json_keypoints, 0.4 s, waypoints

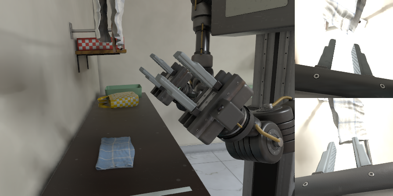R 568 -16 1138, 80 7 60, -59 31 75, 32. L 670 182 1139, 72 -22 66, 59 -32 -75, 32. Base. Camera 875 407 1162, -56 -80 -20, -82 58 -4
{"right": {"points": [472.5, -25.1, 1065.9, 583.4, -24.3, 1118.6, 552.8, -8.4, 1157.2]}, "left": {"points": [583.7, 208.8, 1059.8, 685.0, 173.8, 1119.7, 654.6, 190.2, 1158.3]}, "base": [0.0, 0.0, 0.000]}

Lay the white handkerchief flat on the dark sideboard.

{"right": {"points": [533.2, -52.1, 1097.1, 641.5, -49.8, 1154.8, 609.2, -32.6, 1191.5]}, "left": {"points": [640.0, 182.0, 1100.3, 738.2, 148.3, 1165.8, 705.9, 165.5, 1202.5]}}
